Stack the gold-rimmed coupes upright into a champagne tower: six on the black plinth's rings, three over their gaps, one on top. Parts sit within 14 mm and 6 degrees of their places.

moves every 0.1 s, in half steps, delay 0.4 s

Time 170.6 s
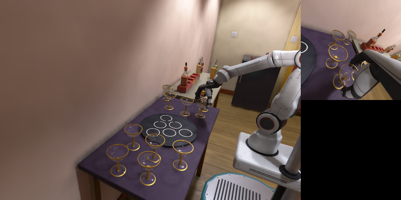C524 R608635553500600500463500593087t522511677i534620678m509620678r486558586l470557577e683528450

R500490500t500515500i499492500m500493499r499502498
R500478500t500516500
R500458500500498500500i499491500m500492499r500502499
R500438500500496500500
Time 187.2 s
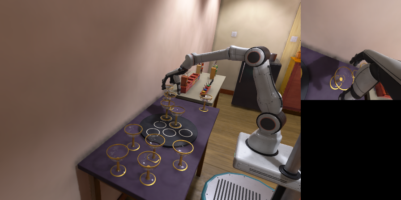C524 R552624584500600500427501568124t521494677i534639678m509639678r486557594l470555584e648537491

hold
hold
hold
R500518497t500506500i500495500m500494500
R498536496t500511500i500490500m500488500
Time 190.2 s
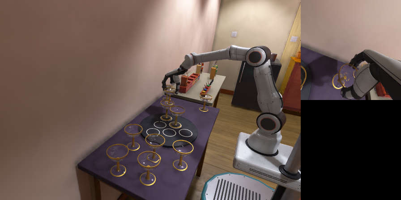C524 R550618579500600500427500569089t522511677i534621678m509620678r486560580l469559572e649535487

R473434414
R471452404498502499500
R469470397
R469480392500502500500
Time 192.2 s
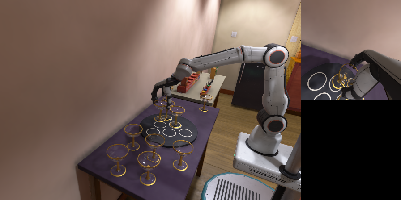C524 R528621510500600500433501574089t522511677i534621678m509620678r485561580l469559572e651530467

hold
R503496500
hold
hold
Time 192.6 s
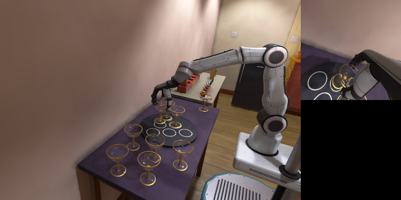C524 R528624510500600500433500574089t522511677i534621678m509620678r485561580l469559572e651530467

hold
hold
hold
R503496503
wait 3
R504508501
R504520501
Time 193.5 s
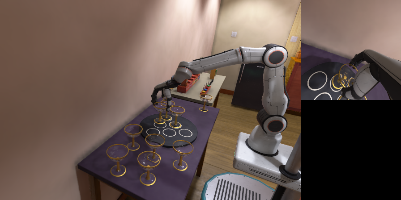C524 R528624510500600500433500574089t522511677i534621678m509620678r485561580l469559572e651531467

R504526501
R504522501
R504516501
R503508500
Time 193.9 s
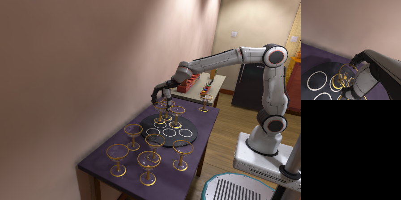C524 R528625510500600499433501574089t522511677i534621678m509620678r485561580l469559572e650531467

R503504500
hold
hold
R502498501
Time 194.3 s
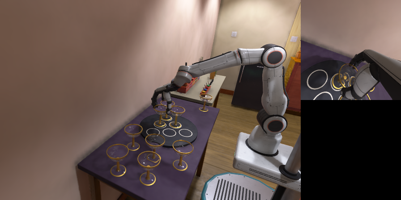C524 R528630511500600500433501574089t522511677i534621678m509620678r485561580l469559572e649531467

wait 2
R503500500t500512500i500495500m500494499
Rt500504500i500498500m500498500
Rt500499500i500501500m500501500
Rt500499500i500501500m500501500
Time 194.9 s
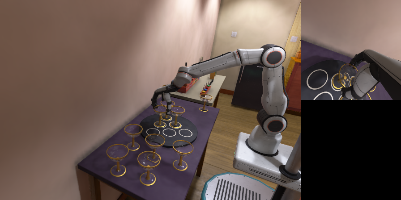C524 R528630511500600500433500574089t522511677i534621678m509620678r485561580l469559572e649531467

R503498500t500498500i500502500m500502500
R503494500t500498500i500503500m500502500
R501488498t500495500i500506500m500507500r500499502l500499502
R498482496t500490500i500511500m500511500r501496505
R492472485500496500500t500487500i500513500m500514500r500497509l501497507
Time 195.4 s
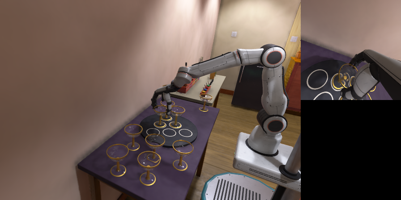C524 R528631511500600500433500574093t522509677i534623678m509622678r485561580l469559572e649531467

R479464472500492500500r500499506l501499504
R465464452500482500500r500500504l501498507
R451472434500472500500r500500503l501499506
R443480425500466500500
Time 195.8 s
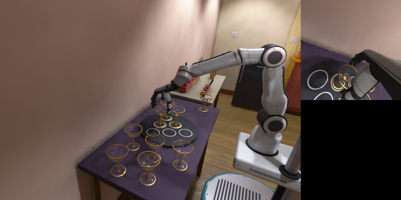C524 R527627509500600499432501574114t522499677i534635678m509634678r486557585l469558575e650531467

R443486422499466502500r500500503
R443494422499466502500r500500503
R441496421499466502500r500500503
R441500421499466502500l500500501
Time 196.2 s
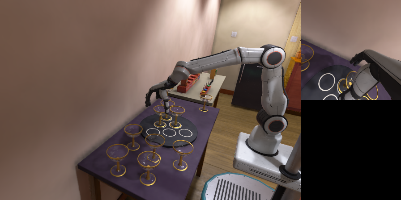C524 R517621496501600500420501560124t522494677i534639678m509638678r486557590l470556583e646532466

R443500422497466503500
R443502422497466503500
R444504423497466503500
R451508432497470503500l501500500
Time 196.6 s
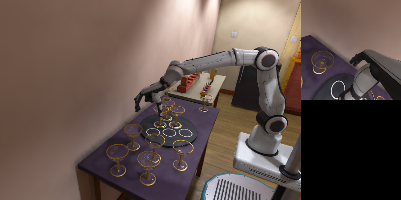C524 R504621479502600501407501538124t522494677i534639678m509638678r486557593l470556584e637535464

R460510448497476503500
R475512465497484503500
R487512481497490503500
R495508493
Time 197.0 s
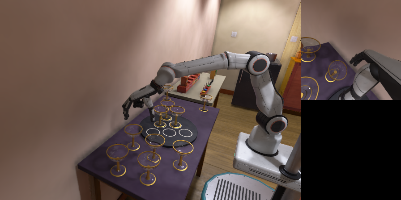C524 R492622463501600501401501514124t522494677i534639678m509639678r486557594l469556585e627541462

hold
hold
hold
R501516498t500503500i500498500m500497500
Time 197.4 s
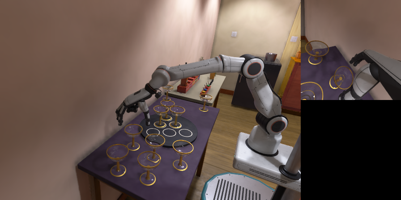C524 R488625457500600501400500505124t522494677i534639678m509639678r486557594l470556585e623543461

R500534497t500509500i500492500m500491500
R500544497t499512500i500489500m500488500
R501538498t499512500i500489500m500488500
R503524500t499510500i500490500m500495500
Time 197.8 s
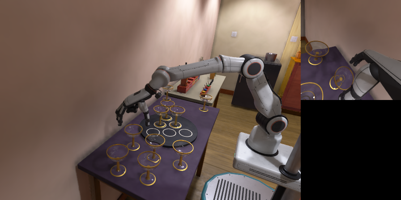C524 R487625458500600500400500505124t522494677i534639678m509638678r486557594l470556585e623543461

R502510501500500500500t500504500i500496500m500495500
Rt500499500i500496500m500496500
Rt501509500i499497500m500495500r500500499l500500499
Rt501526499i499489500m500489499r500500496l500500496
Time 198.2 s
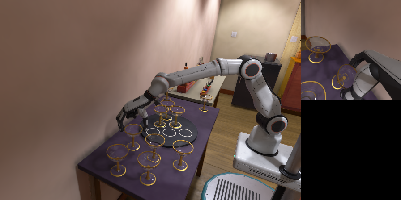C524 R487634457500600500400500505095t521508677i534625678m509625678r486557594l470556585e621545461

Rt502541495i498482499m500483497l501500496
R503498500t502532496i499484499m500485497r500500496l501501496
Rt502527497m500486498r500500496l501501496
Rt501519499i499488500m500489499r500500496
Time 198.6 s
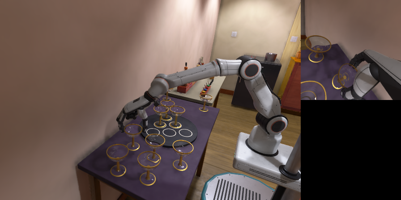C524 R487635457500600500400500505090t521510677i534623678m509621678r486557593l470556584e621545461

Rt501514499i499492500m500492499r500501496l500501497
Rt501510500i499494500m500495500r500501496l500501497
Rt500507500i500495500m500496500r500501496l500501497
R503496503r499501496l500501497
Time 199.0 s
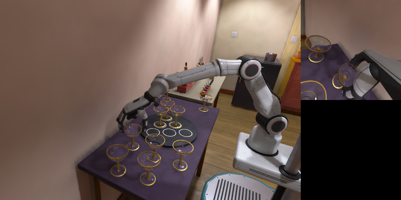C524 R487635457500600500400500505087t521513677i534622678m509620678r486557587l470557578e621545461

R504488501t501513500i499493500m500493499
R507476504t501516500i499492500r499502498l500501498
R516456509i499491500m500492499
R531444519500498500500t501516499r500502499
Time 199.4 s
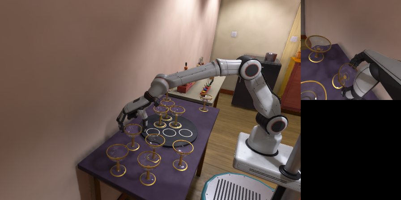C524 R487635457500600500400500505089t521511677i534622678m509621678r486558582l470558575e621545461

R556446532500496500500r500502499
R579454544500496500500
R591468551498496499500
R596480553498496499500
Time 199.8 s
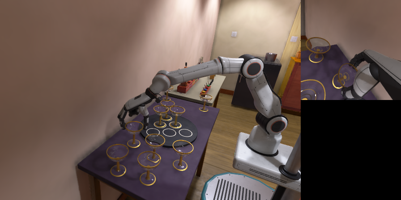C524 R490627459500600500400500505088t521511677i534622678m509620678r486560580l469559573e625542462

R598492555500496497500
R596496553500496497500
R597500556500494497500
R597500556
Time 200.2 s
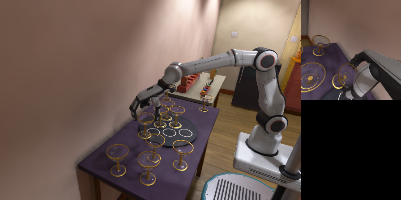C524 R509620469499600500400499502088t521511677i534622678m509620678r486561580l469559573e643533464

R587502548500496497500
R574506540500496497500
R555512531
R534512521
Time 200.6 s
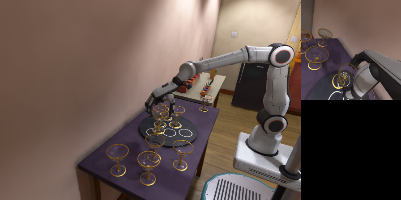C524 R529620481499600500400499499088t521511677i534622678m509620678r486561580l469559573e660528465

R518508510
hold
hold
hold
